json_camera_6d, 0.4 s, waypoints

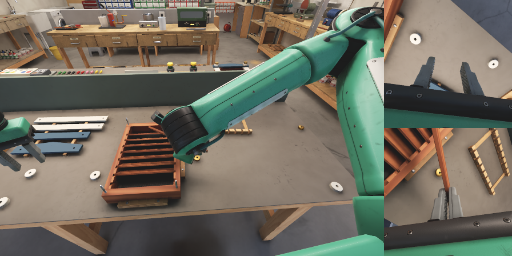R 7 54 501, 10 24 97, 39 -90 18, 5. L -445 92 433, 1 74 67, -87 34 -36, 45. Base. Head -10 42. Camera 542, 0 -74 -67
{"right": {"position": [0.007, 0.054, 0.501], "rotation": [-0.917, -0.354, 0.181, 0.385, -0.905, 0.180], "gripper": 0.005}, "left": {"position": [-0.445, 0.092, 0.433], "rotation": [0.492, 0.582, -0.647, -0.871, 0.336, -0.359], "gripper": 0.045}, "base": [0.000, 0.000, 0.000], "head": [-0.174, 0.734]}

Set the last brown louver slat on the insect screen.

{"right": {"position": [-0.090, 0.108, 0.436], "rotation": [-0.999, 0.019, -0.036, -0.021, -0.998, 0.056], "gripper": 0.000}, "left": {"position": [-0.446, 0.092, 0.433], "rotation": [0.492, 0.583, -0.647, -0.871, 0.337, -0.358], "gripper": 0.045}, "base": [0.000, 0.000, 0.000], "head": [-0.173, 0.734]}
